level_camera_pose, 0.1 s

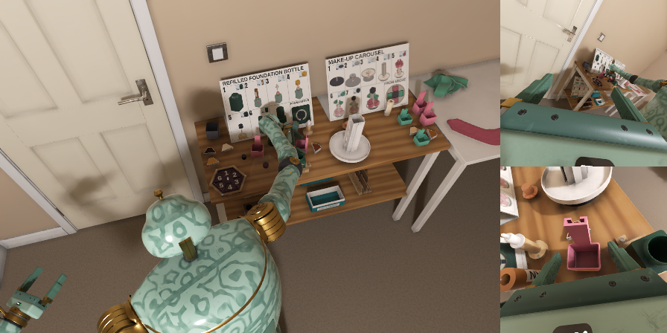R 174 1291 1067, 70 71 1, 2 -2 -100, 87. L -676 1075 394, 35 7 93, 90 -31 -31, 110. Base. Camera 1338, -4 80 59, 100 5 0
R543823517570571501502498400087 L331769349535507593590469469110 B500500500

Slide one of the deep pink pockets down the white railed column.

R544824517570571501503499400087
